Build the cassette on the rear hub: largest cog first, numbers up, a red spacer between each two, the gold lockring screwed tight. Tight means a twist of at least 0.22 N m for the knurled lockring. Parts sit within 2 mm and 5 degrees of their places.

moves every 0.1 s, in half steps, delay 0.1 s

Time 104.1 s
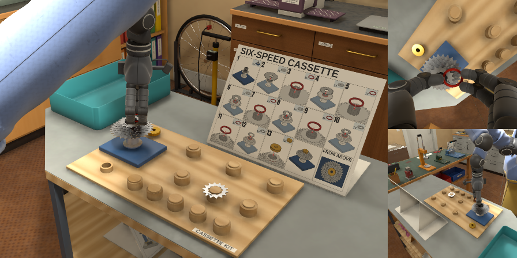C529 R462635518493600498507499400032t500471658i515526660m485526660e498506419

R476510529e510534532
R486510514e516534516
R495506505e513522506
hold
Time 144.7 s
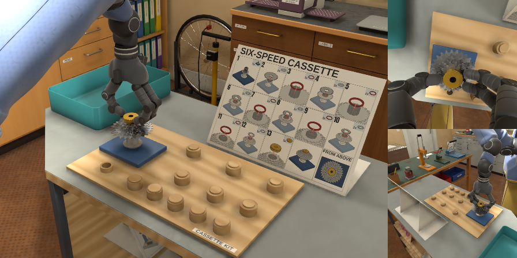C529 R458639523500600500591500459042t500467659i515532660m485531660e486499430

R499496496500402502500
R499496496500402500500e485488506
R496498497500418500500t500506500i500491500m500492500e506506503
R498498498500446500500i500490500m500490500e524522501
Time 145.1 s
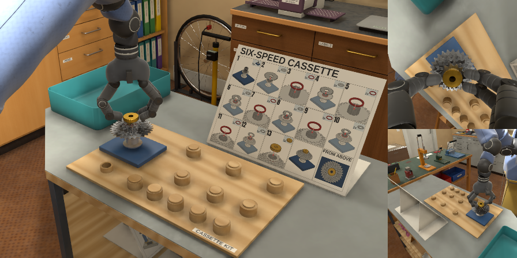C529 R458639523500600500595500531042t500467659i515532660m485531660e481494430

R500498498500472500500i500495500m500495500e524524501
Rt500499500i500500499m500501500
Rt500501499i500499499m500500499
Rt500504498i500497498m500498499
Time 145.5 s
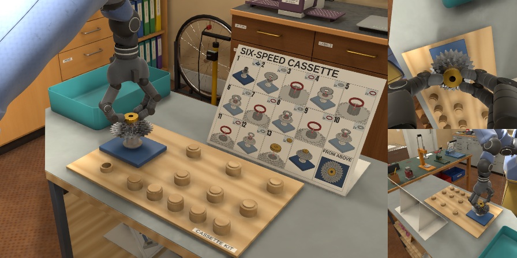C529 R458639523500600500583500555033t500470659i515526661m485526660e485497429

hold
R496498499500522500500t500505499i500495499m500496499
R496496499500560500500
R498498500500588498500m500496499e538540499
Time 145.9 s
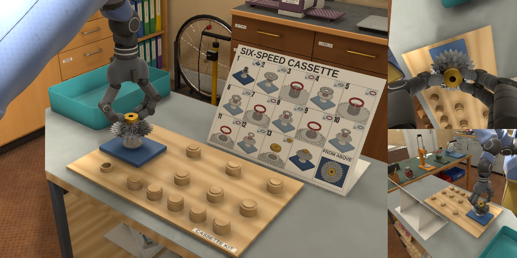C529 R458639523500600500587500550032t500471658i515526660m485526660e485498429

R498498500500596498500t500505498i500495498
R498498500500598500500e534540501
R496498501500598498500
R498498500500596498500
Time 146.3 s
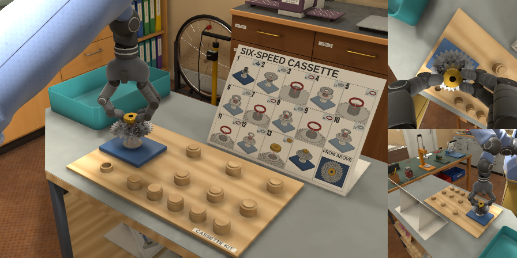C529 R458639523500600500599500483032t500471658i515526661m485525660e492505429

R498498502500596498500e524530503
R498498500500598500500
R498498500500598500500
R498498500500596498500
